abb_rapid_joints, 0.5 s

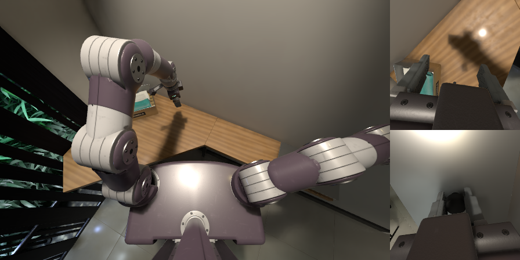R joints 74 52 28 73 0 26 -139, 180 -618 869, 0 -1 -100, 90 -43 1, 33. L joints -12 18 26 95 0 25 -64, 499 96 1074, 26 -5 -96, -94 -25 -24, 88. Torso joints 806. Base. Head 0 63. Camera 5 -3 1662, 45 0 -89, 0 -100 0
T_ROB_R: MoveAbsJ [74.4,51.9,28.4,72.8,-0.1,25.9,-138.9], vmax, fine, tool0;
T_ROB_R: g_MoveTo 33.2;
T_ROB_L: MoveAbsJ [-11.7,18.0,25.8,95.3,-0.1,25.4,-64.3], vmax, fine, tool0;
T_ROB_L: g_MoveTo 88.2;
Set_torso [806.4];
Set_base [0.0,0.0,0.0];
Set_head [0.1,62.9];

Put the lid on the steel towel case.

T_ROB_R: MoveAbsJ [75.0,49.4,28.9,75.0,-0.2,25.9,-139.3], vmax, fine, tool0;
T_ROB_R: g_MoveTo 23.2;
T_ROB_L: MoveAbsJ [-11.7,18.0,25.8,95.3,0.0,25.4,-64.4], vmax, fine, tool0;
Set_base [0.0,0.1,0.0];
